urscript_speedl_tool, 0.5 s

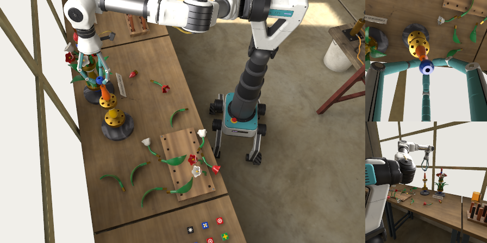R -313 904 694, 0 98 -18, -7 -18 -98, 26, tips 0 -18 199, 18 10 199, -17 10 199. Base. Camera 1289, 1 87 49, 100 -1 0

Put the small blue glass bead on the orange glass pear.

speedl(in_tool([0.000, -0.007, 0.039, 0.00, 0.00, 0.00]), a=5)
rq_move(238)
set_thumb([0.000, -0.010, 0.002])
set_index([0.012, 0.009, 0.004])
set_middle([-0.013, 0.008, 0.005])
set_base([0.000, 0.000, 0.000])
